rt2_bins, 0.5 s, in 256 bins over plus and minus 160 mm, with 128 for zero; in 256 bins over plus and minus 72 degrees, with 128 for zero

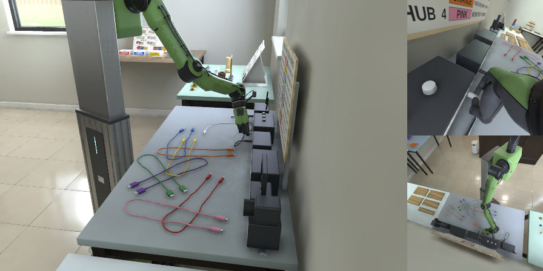R 327 -528 33, 20 -17 -96, -84 -53 -9, 0, tips 17 36 106, 19 56 108, 7 46 63, -10 43 55. Base. Camera -927 -1232 663, 72 56 -41, 61 -79 0

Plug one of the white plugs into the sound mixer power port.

0 126 129 127 128 128 128 254 128 128 128 128 128 128 128 128 128 128 128 128 128 128 128
